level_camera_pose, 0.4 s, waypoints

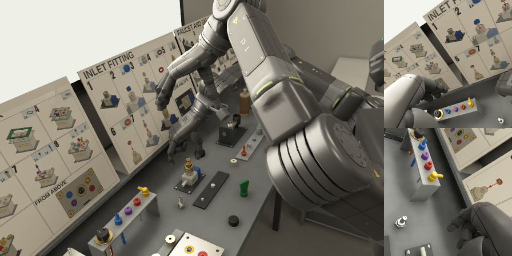R -51 526 724, 0 100 0, -96 0 -29, 39, tips 15 11 125, 15 87 126, 6 43 74, -10 40 66, -21 39 59. L -21 288 602, 0 100 0, 97 0 -23, 96, tips 15 12 123, 21 -106 124, 4 -106 125, -13 -107 122, -28 -104 102. Base. Camera 638, -3 51 86, 100 6 0
R487631431500600500404500471039t500500500i500500500m500500500r500500500l500500500 L495572400500600500597500477096t500500500i500500500m500500500r500500500l500500500 B500500500

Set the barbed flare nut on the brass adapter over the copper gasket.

R485634419500600501400500493023t500510500i500488500
